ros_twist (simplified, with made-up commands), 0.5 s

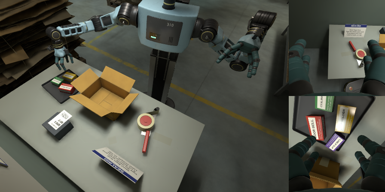R 305 -614 170, 12 7 -99, -99 -12 -12, 77, tips 19 -47 131, 19 47 131, -19 47 131, -19 -47 131. L 351 358 509, 81 -26 -53, -27 -96 6, 112, tips 19 66 131, 19 -66 131, -19 -66 131, -19 66 131. Base. Camera 930 145 914, -59 -17 -79, -32 95 4

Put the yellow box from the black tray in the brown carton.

right_twist: {linear: {x: -0.007, y: -0.016, z: -0.077}, angular: {x: -0.04, y: 0.11, z: -0.16}}
right_gripper: {position: 0.077}
right_thumb: {thumb_x: 0.000, thumb_y: 0.000, thumb_z: 0.000}
right_index: {index_x: 0.000, index_y: 0.000, index_z: 0.000}
right_middle: {middle_x: 0.000, middle_y: 0.000, middle_z: 0.000}
right_ring: {ring_x: 0.000, ring_y: 0.000, ring_z: 0.000}
left_twist: {linear: {x: 0.000, y: 0.000, z: 0.000}, angular: {x: 0.00, y: 0.00, z: 0.00}}
left_gripper: {position: 0.112}
left_thumb: {thumb_x: 0.000, thumb_y: 0.000, thumb_z: 0.000}
left_index: {index_x: 0.000, index_y: 0.000, index_z: 0.000}
left_middle: {middle_x: 0.000, middle_y: 0.000, middle_z: 0.000}
left_ring: {ring_x: 0.000, ring_y: 0.000, ring_z: 0.000}
cmd_vel: {linear: {x: 0.000, y: 0.000}, angular: {z: 0.000}}
